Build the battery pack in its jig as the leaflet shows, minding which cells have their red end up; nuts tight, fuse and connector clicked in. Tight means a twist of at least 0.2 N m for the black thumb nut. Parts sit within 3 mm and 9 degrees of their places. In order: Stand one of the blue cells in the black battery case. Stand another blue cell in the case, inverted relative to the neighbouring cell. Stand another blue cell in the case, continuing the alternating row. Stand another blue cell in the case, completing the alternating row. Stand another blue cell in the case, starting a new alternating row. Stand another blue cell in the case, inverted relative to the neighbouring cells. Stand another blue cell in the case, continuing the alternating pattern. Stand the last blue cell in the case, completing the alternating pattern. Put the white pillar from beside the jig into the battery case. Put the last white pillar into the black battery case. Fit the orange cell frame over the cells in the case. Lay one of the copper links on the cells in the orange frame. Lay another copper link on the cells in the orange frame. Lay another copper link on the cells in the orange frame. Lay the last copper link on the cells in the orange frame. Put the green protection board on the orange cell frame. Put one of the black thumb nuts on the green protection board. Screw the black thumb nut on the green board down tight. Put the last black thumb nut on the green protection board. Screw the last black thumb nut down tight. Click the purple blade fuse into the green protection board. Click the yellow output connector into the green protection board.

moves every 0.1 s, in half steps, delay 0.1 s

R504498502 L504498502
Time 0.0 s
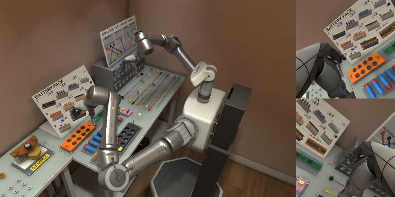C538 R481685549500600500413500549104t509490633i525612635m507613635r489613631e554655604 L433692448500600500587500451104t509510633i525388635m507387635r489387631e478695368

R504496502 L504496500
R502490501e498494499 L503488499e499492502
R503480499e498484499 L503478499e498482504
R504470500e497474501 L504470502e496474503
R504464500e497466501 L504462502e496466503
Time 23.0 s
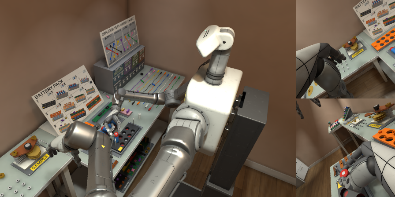C538 R468732460548543424414507449008t516535634i517569636m507549568r489546561e553709518 L433679380500600500589500454104t509510633i525388635m507387635r489387631e493620287

R502518501t504536483
R504514502t504536483
R504508502t504536483
Rt504536483
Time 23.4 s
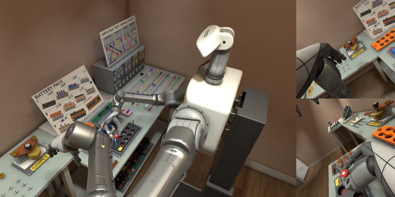C538 R468735460548543424414507449008t516535634i517569636m507549568r489546561e553710517 L433679380500600500589500454104t509510633i525388635m507387635r489387631e493620287

Rt504536483
Rt504536483
Rt504536483
Rt502519494i503479493
Rt500501500i500499500
R502496501t500499500i500501500
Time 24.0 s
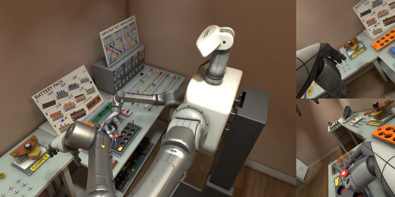C538 R468735460548543424414507449008t516535634i518570636m507549568r489546561e553710517 L433679380500600500589500454104t509510633i525388635m507387635r489387631e493620287

hold
R502484501t500500499i500500499
R504464500
R499456497507498503500t499496500i500504500m500500501
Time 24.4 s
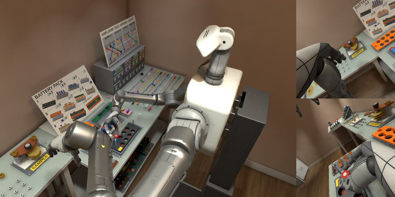C538 R468734460548543424414507449012t516532634i517572636m507549568r489546561e553710517 L433679380500600500589500454104t509510633i525388635m507387635r489387631e493620287

R493462492519492511500t499493500m500499506r500498505
R485472486526488519500i499503500r500499506
R480482481529486523500m500500507r500499506
R477490480529486523500m500500506r500499506
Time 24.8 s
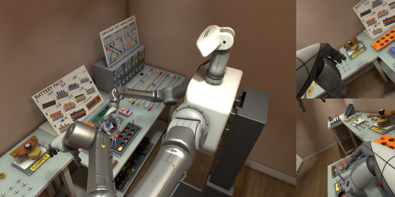C538 R466727458548558434416506445019t515526634i517575635m507547574r489545566e550707520 L433679380500600500589500454104t509510633i525388635m507387635r489387631e493620287

R477494478528488525500t500500501m500500502
R477498478528488525500m499500502
R479498479527486527500m499500502r500500501
R479500479525486526500m500500502
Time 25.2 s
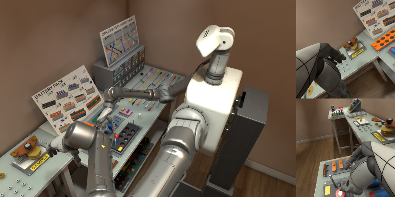C538 R460727454542578452421504438019t515526634i516576635m507547578r489544571e542702519 L433679380500600500589500454104t509510633i525388635m507387635r489387631e493620287

R479502479525488526500
R479504479524488527500m500500501
R481504480524488527500
R481504480524488529500
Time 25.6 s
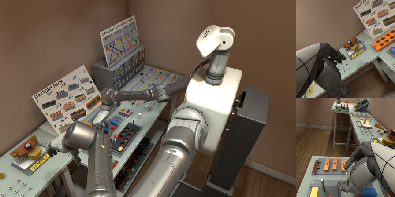C538 R455729451531590469426502432019t515526634i516576635m507547580r489544571e537699517 L433679380500600500589500454104t509510633i525388635m507387635r489387631e493620287

R481506480524488529500
R483508481524486529500
R483510481521486530500
R483510481521488530500
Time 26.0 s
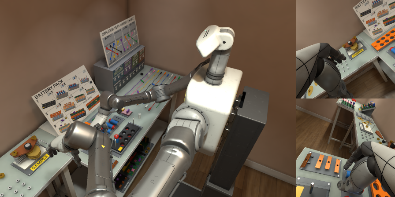C538 R449731447511599490434500425019t515526634i516576635m507547580r489544571e534698515 L433679380500600500589500454104t509510633i525388635m507387635r489387631e493620287

R484514483520488532500
R485516486520488532500
R486518487518488531500
R487520489518486531500
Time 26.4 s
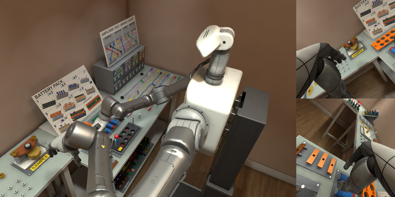C538 R445734444491600503441497420019t515526634i516576635m507547580r489544571e533699512 L433679380500600500589500454104t509510633i525388635m507387635r489387631e493620287

R490526493517486533500
R494524495515488529500
R499518497509492522500
R500510500506496514500
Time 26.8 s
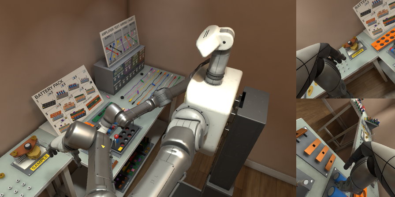C538 R441739443467593514450496413019t515526634i516576635m507547580r489544571e536702511 L433679380500600500589500454104t509510633i525388635m507387635r489387631e493620287

R502506501
hold
hold
hold
R501506503t501502500i500497500
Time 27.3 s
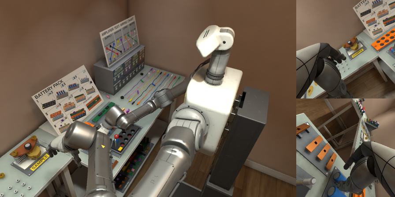C538 R440741442463591516451495413019t515526634i516576635m507547580r489544571e538704510 L433679380500600500589500454104t509510633i525388635m507387635r489387631e493620287

R497516505t501507499i501495499
R493522505t500501500i499499500
R491522505499498502500t500499500i499500500
R494520504
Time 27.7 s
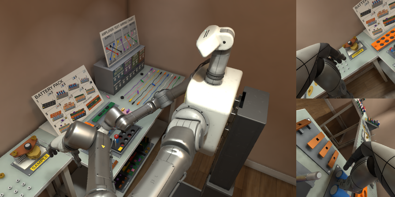C538 R439744443463591516451495413014t515530634i516573635m507547580r489544571e538704510 L433679380500600500589500454104t509510633i525388635m507387635r489387631e493620287

R496516505
R498510504
Rt499495501
Rt499494501
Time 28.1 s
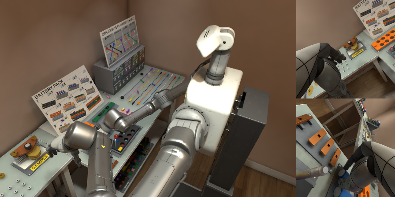C538 R438747443462591515452495412012t516532634i516574635m507547580r489544571e538704509 L433679380500600500589500454104t509510633i525388635m507387635r489387631e493620287

Rt499493501
Rt499497501i500499500
Rt500502501i500496500
hold
Ri500501500
R503500504t501512496i502486496m500500499r500500499
